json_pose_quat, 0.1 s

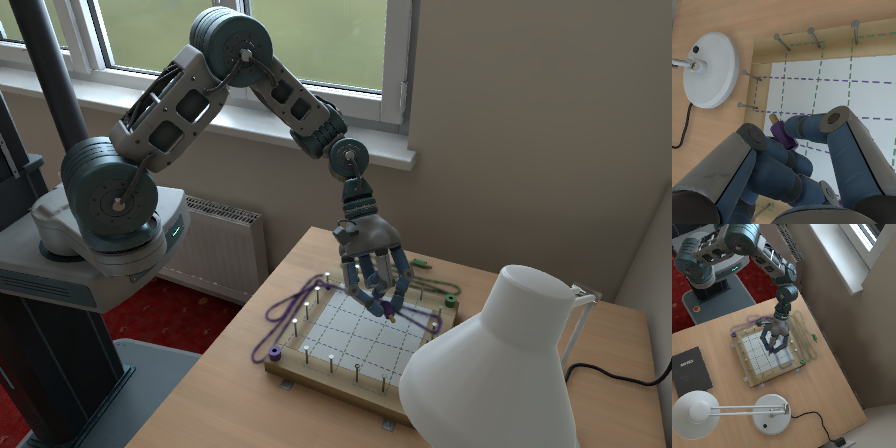R 608 33 92, 38 -51 -77, -45 62 -64, 0, tips 0 21 128, 14 0 156, 0 -19 96, -17 0 157. Base. Camera 670 -543 665, -21 79 -57, 97 25 0
{"arm": {"position": [0.608, 0.033, 0.092], "rotation": [0.110, -0.291, 0.893, -0.324], "gripper": 0.000, "thumb": [0.000, 0.021, 0.128], "index": [0.014, 0.000, 0.156], "middle": [0.000, -0.019, 0.096], "ring": [-0.017, 0.000, 0.157]}, "base": [0.000, 0.000, 0.000]}

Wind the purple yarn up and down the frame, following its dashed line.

{"arm": {"position": [0.563, 0.056, 0.091], "rotation": [0.102, -0.281, 0.899, -0.321], "thumb": [0.000, 0.029, 0.121], "index": [0.002, 0.000, 0.150], "middle": [0.000, -0.024, 0.096], "ring": [-0.004, 0.001, 0.150]}}
